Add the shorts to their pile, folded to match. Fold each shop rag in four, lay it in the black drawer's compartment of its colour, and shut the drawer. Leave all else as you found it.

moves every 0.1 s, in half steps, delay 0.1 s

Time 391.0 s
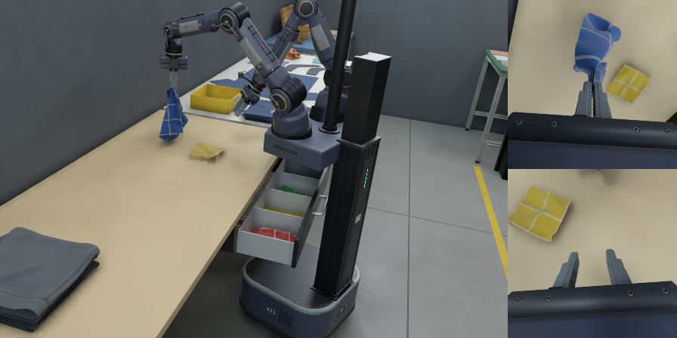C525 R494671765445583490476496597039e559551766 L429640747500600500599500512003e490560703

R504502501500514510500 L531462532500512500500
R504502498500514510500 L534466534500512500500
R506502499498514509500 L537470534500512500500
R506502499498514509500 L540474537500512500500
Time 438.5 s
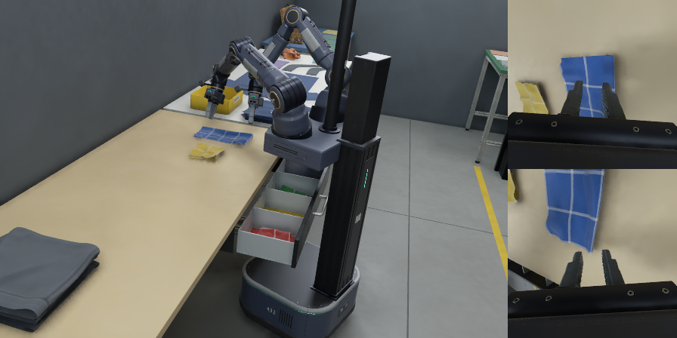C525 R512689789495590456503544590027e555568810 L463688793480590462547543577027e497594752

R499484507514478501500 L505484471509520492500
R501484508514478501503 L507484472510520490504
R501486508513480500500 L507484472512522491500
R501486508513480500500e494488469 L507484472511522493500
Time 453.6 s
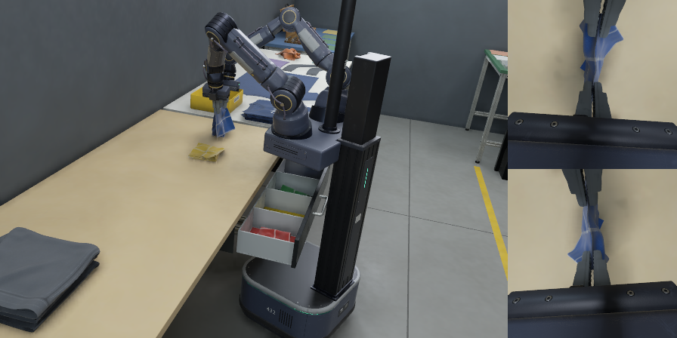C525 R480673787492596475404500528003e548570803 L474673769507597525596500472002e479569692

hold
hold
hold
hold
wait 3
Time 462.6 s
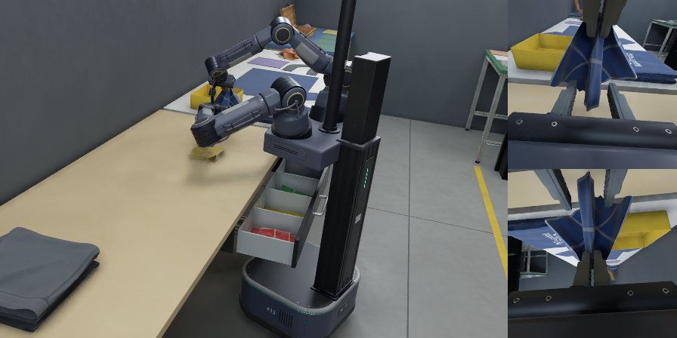C525 R483654797522563574404500528003e536575753 L481672791529515595596500471044e473655658

hold
L502498501
hold
hold
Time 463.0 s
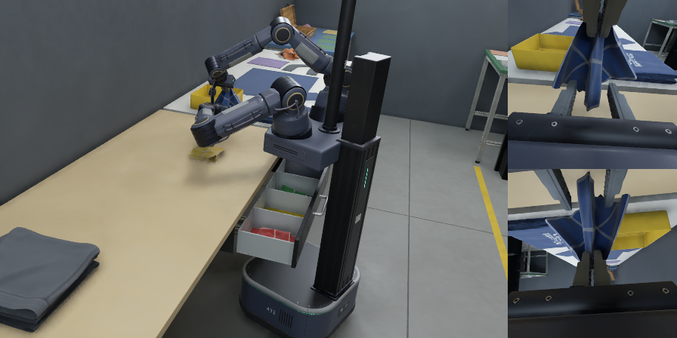C525 R483654797522563574404500528003e536575753 L481672791528515595596500471044e472655658

hold
L503498500
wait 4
L502498504499500502493
L502500507499500502486
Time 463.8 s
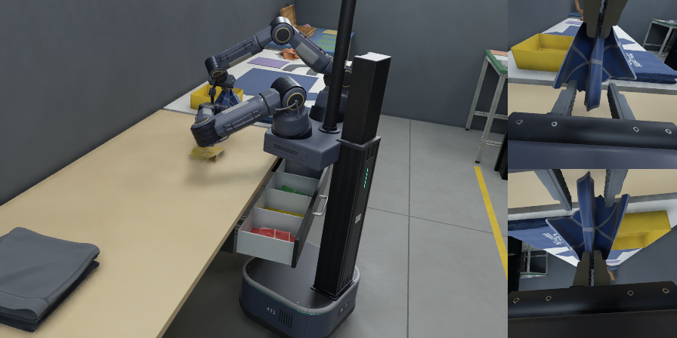C525 R483654797522563574404500528003e536575753 L481672791528515595596500471044e472655658

L504500508
L504500508
hold
hold
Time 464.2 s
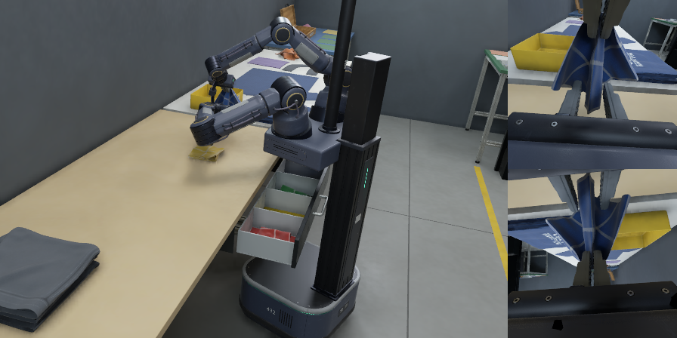C525 R483654797522563574404500528003e536575753 L481672793528516595596500471030e472654660

L503498500500500500490
hold
L503498500500500500490
hold
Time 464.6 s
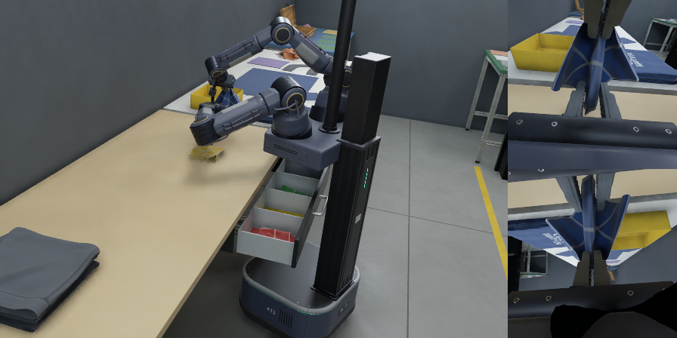C525 R483654797522563574404500528003e536575753 L481672793528516595596500471020e472654660

hold
hold
L503500500500500500495
L503500500500500500495
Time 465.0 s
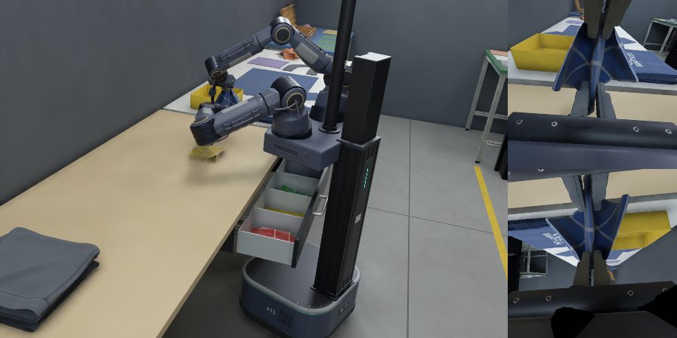C525 R483654797522563574404500528003e536575753 L481672793528516595596500471004e472654660

hold
L502498501
hold
L503498500502500501490
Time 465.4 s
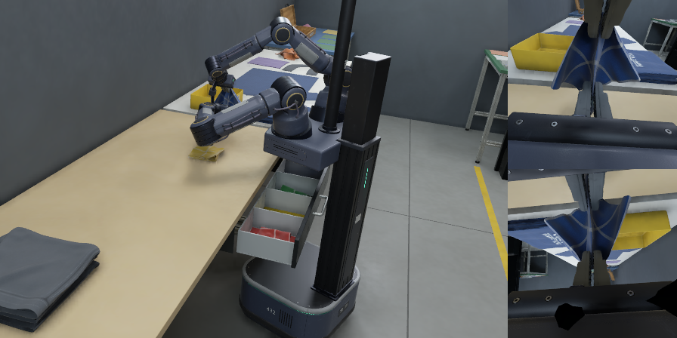C525 R483654797522563574404500528003e536575753 L481673793528516595596500471004e472654660

L503498500
L503498500500500500500
hold
hold
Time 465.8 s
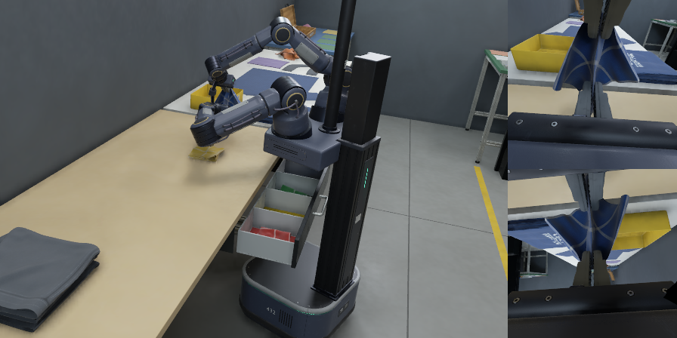C525 R483654797522563574404500528003e536575753 L481672793528516595596500471004e472655660

hold
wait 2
R500500500496500502500 L498498499496500502500
R494500501492500504500 L492498497492500504500
R489502501486500504500 L487498494486500504500
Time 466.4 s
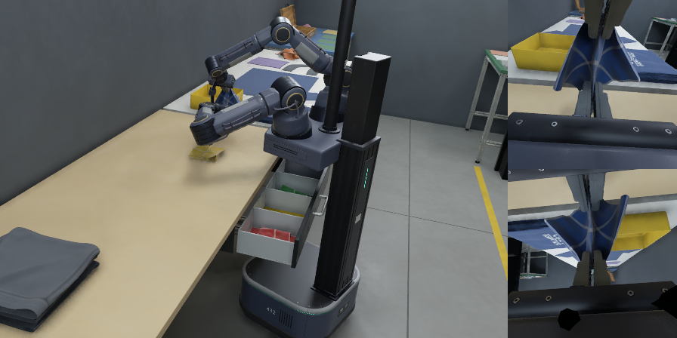C525 R482654797522565573404500528003e536575753 L480672792528518594596500471004e471654660

R486504502483500505500 L483498492483500505500
R484504500482500506500 L482498491482500506500
R484504500482500506500 L480498489482500506500
R484504500481500505500 L480498489481500505500
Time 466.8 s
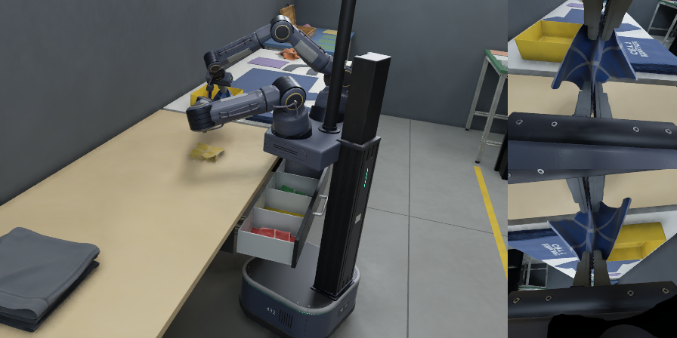C525 R479655797519573566404500528003e536574758 L476672791527529592596500471004e467641660

R483504499479500507500 L480496489481500505500
R483504499479500507500 L480496489479500507500
R483504499481500508500 L480498489479500507500
R484504500482500506500 L480496489481500505500
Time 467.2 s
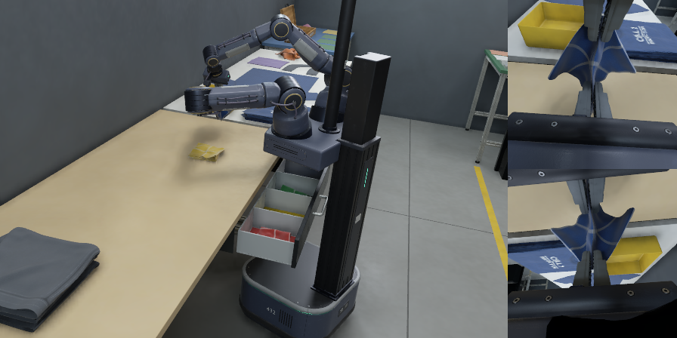C525 R475657797516582554404500528003e536574764 L472672788526543587596500471004e464626662

R483504499481500505500 L480496489482500506500
R483502499481500505500 L479496488482500506500
R483502499479500507500 L480498489479500507500
R483502499481500508500 L480496489481500505500
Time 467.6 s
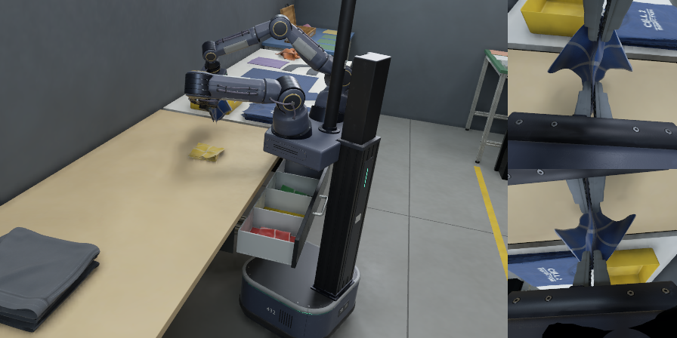C525 R471658796513589543404501528003e535574770 L467672786524555580596500472004e463614666

R484504500481500508500 L480496489481500505500
R484504500482500506500 L479498488481500505500e504460521
R483506499481500505500 L482498491479500507500e504464524
R482508501481500505500 L481498492479500507500e505464527
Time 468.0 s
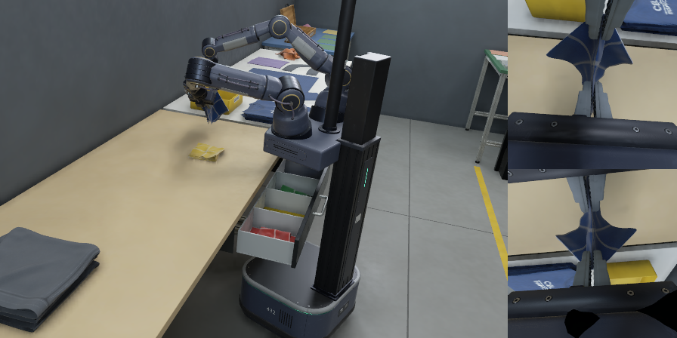C525 R466659796508595529404500528003e535576777 L462672783521568571596500472004e464601671

R484510500479500507500 L482496494481502508500e505464529
R484508500481500508500 L479498494482500506500e505466532
R483508499481500508500 L481498492481500505500
R483508499481500505500 L481498492481500505500
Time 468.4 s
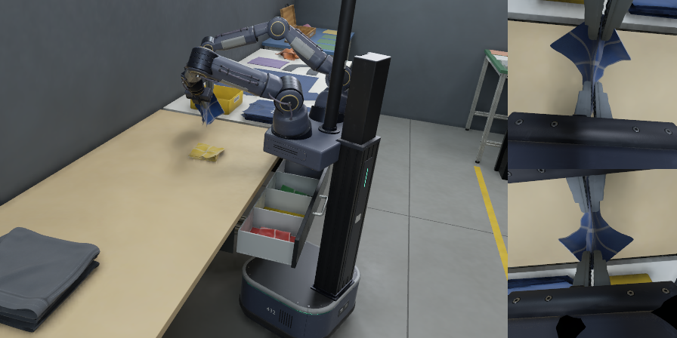C525 R462661796504599515404499528003e534578783 L457671782518577561596500471004e466594677

R484510500481500505500 L481498492479500507500
R484510500481500505500 L482498494479500507500
R483508499482500506500 L482496494482500506500
R483508499482500506500 L482498494482500506500
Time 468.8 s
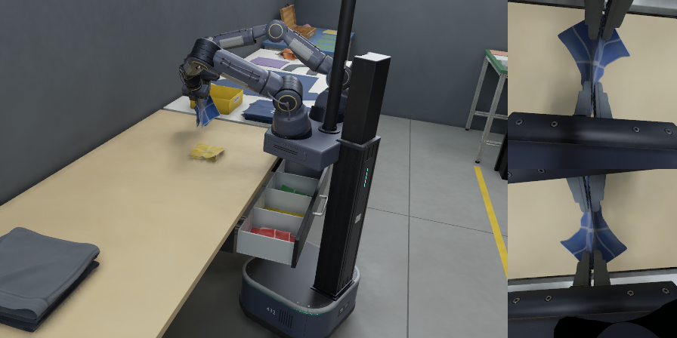C525 R458663796501600502404500528003e533583789 L453671781515586550596500471004e467589684

R483512499479500507500 L482500494481500505500
R484516500479500507500 L481506495479500507500
R484520500482500506500 L481510495482500506500
R486522499482500506500 L484512498482500506500
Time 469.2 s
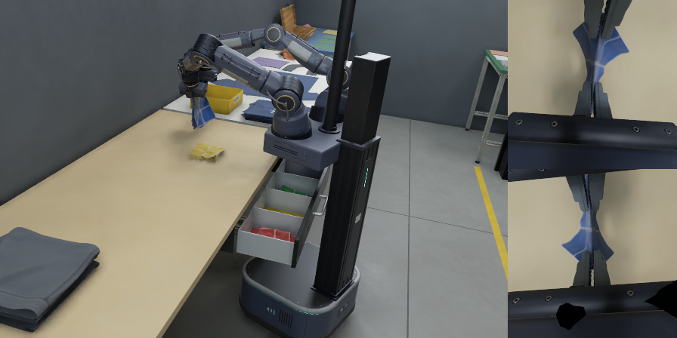C525 R454667796496599488404500528003e532589794 L448672779511592538596500471004e468587690

R486520499485500506500 L487510497483500505500
R492516501486502504500 L490508497486500504500
R493512499490500503500 L492504497492500504500
L497502498496500502500
